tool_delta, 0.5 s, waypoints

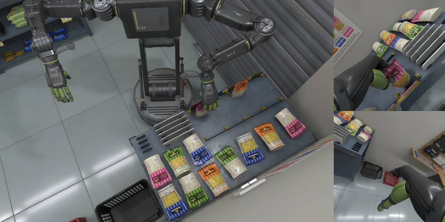R -486 925 508, 1 100 1, 20 1 -98, 96, tips 15 -12 123, 21 106 124, 4 106 125, -13 107 122, -28 104 102. L 140 1062 476, 0 100 0, -21 0 98, 17, tips 16 -31 125, 21 -63 125, 4 -63 125, -13 -73 122, -27 -74 109. Base. Camera 1170, -4 92 39, 100 4 0

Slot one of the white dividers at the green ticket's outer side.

R500500500t500500500i500500500m500500500r500500500l500500500 L509498412500500516528t499514500i499486500m500485500r500495500l500495499 B500500500
